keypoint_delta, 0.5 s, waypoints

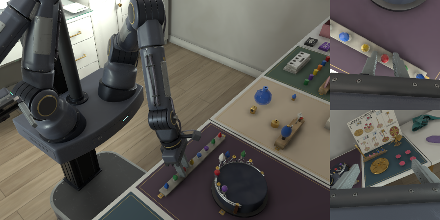R -383 509 493, 62 36 -70, -78 27 -56, 110. L 66 780 604, 33 94 -11, -31 -1 -95, 31. Base. Camera 809, 0 65 76, 100 0 0

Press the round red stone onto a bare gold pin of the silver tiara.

R500500500500500500500500500 L500495500510501530491500471 B500500500
